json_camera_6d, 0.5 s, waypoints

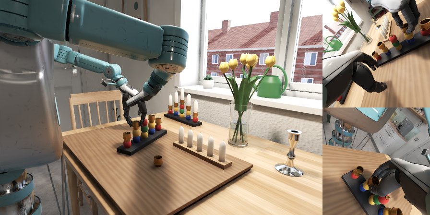R -101 62 837, 1 98 22, -97 -5 24, 21, tips 15 29 124, 24 65 125, 6 66 124. L -138 21 1022, 0 98 22, -98 -4 20, 52, tips 15 -13 124, 24 -80 126, 6 -80 125. Base. Camera 374, 0 -97 -23
{"right": {"position": [-0.101, 0.062, 0.837], "rotation": [-0.244, 0.211, -0.947, -0.970, -0.047, 0.240], "gripper": 0.021, "thumb": [0.015, 0.029, 0.124], "index": [0.024, 0.065, 0.125], "middle": [0.006, 0.066, 0.124]}, "left": {"position": [-0.138, 0.021, 1.022], "rotation": [-0.206, 0.217, -0.954, -0.978, -0.042, 0.202], "gripper": 0.052, "thumb": [0.015, -0.013, 0.124], "index": [0.024, -0.080, 0.126], "middle": [0.006, -0.080, 0.125]}, "base": [0.000, 0.000, 0.000]}

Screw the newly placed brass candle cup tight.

{"right": {"position": [-0.102, 0.061, 0.838], "rotation": [-0.840, 0.119, -0.529, -0.542, -0.186, 0.819], "gripper": 0.006, "thumb": [0.018, 0.053, 0.115], "index": [0.022, 0.054, 0.121], "middle": [0.006, 0.056, 0.120]}, "left": {"position": [-0.138, 0.020, 1.021], "rotation": [-0.206, 0.218, -0.954, -0.978, -0.042, 0.202], "gripper": 0.052, "thumb": [0.015, -0.013, 0.124], "index": [0.024, -0.081, 0.125], "middle": [0.006, -0.079, 0.125]}, "base": [0.000, 0.000, 0.000]}
